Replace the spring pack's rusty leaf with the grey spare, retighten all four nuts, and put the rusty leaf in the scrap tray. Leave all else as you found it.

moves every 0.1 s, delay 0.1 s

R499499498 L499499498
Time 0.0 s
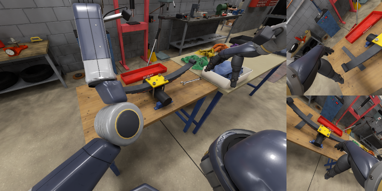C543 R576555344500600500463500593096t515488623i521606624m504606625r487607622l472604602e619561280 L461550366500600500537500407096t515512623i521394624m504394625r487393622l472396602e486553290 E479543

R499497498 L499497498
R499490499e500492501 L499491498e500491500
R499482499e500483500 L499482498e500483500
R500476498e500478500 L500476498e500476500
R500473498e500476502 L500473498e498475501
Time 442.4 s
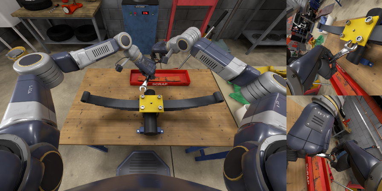C556 R524601384506595529425485565017t513533623i526567627m506562626r490543556l478542551e601569305 L510615362514596525412501547000t516460606i520450608m507455563r490457556l478458551e421561318 E500556

R501509493t501516494i497487496m500494497 L500510493500501499500
R497505493t501518493i497486496m500493497 L497505493
R497502493t502519493 L497502493
R500500494 L499500494
R504500495500501500500i496486496 L503499496500501500500
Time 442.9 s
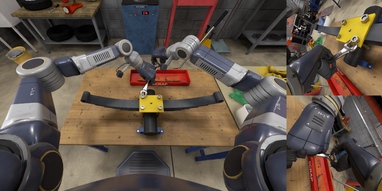C556 R524605381507595530426485565016t512533622i526567627m506562625r490543556l478542551e603571304 L510619359515596525412501548000t516460606i520449608m507455563r490457556l478458551e419563317 E500556

R509500493500504500500 L506499496500504500500
R513500491500507500500 L508499494500507500500
R513499489500508500500 L508499493500509500500
R512499488500509500500 L506498493500509500500
R511500488500509500500e505498495 L505498493500509500500
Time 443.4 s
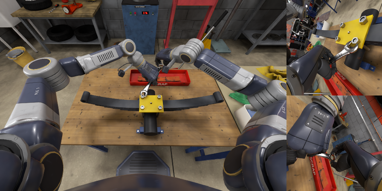C556 R530605377510595529435484575017t512533622i525567627m506562625r490543556l478542551e607572300 L514619357518596523419501559000t516460606i520450608m507455563r490457556l478458551e423564319 E500556

R510500488500508499500 L505499493500509500500
R506499491500506499500 L502499495500506500500
R501500494499503500500 L499499496500503500500
R497500495 L497500496
R496500494500500500500 L496500495
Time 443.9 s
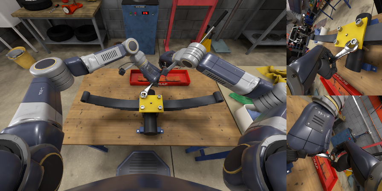C556 R533605373513595527442485580017t512533622i525567627m506562625r490543556l478542551e608572298 L515619355520596521425501566000t516460606i520450608m507455563r490457556l478458551e425565320 E500556

L497500496
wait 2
Rt501513496i498489497m500497499
hold
R499499499t501514495m500496499
R498499499t501516494i497487496m500495498
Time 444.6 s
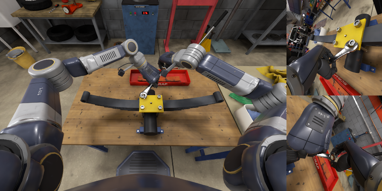C556 R532605372513595527442485580017t512533622i526567627m506562626r490543556l478542551e608572298 L515619354520596521425501566000t516460606i520450608m507455563r490457556l478458551e424565319 E500556

Rt502518493i497486496m500493497
Rt502519493
L499499498
hold
R499499497 L499499497
R498500495 L498500495e497497499
R501500492500502500500 L499500494500503500500
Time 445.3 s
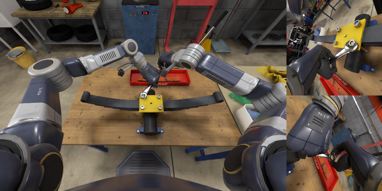C556 R532605372513595527442485580016t512534622i526567627m506562626r490543556l478542551e608572298 L514619353520596521425501566000t516460606i520450608m507455563r490457556l478458551e424565319 E500556

R507500489500507500500 L502499494500507500500
R511500487500510500500 L505499494500510500500
R512500486500511500500 L506499493500511500500
R508499488500508499500 L504499494500508500500
R503499494500504499500
